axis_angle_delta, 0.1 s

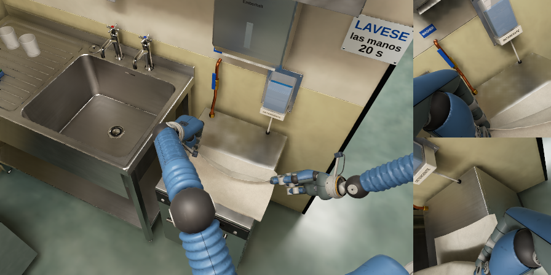R 565 -105 138, 38 90 -23, 45 -39 -80, 0, tips 25 63 200, 31 84 200, 11 72 101, -19 70 89. L 830 165 151, 5 -6 -100, -71 70 -8, 0, tips 26 -61 199, 33 -83 201, 11 -72 101, -19 -69 90. Camera 28 428 1335, 56 -23 -80, -35 -94 2

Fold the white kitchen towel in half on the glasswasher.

right position: 1.4 -1.5 -2.3; rotation: 0.14 0.65 -0.75 11.4; thumb: 0.3 2.9 -1.0; index: 0.4 -2.5 -1.0; middle: 0.0 0.0 0.0; ring: 0.0 0.0 -0.1
left position: 1.7 -1.6 -2.3; rotation: 0.86 0.51 0.00 2.2; thumb: 0.3 -2.5 -0.9; index: 0.2 2.4 -1.0; middle: 0.0 0.0 0.0; ring: 0.0 0.0 0.0
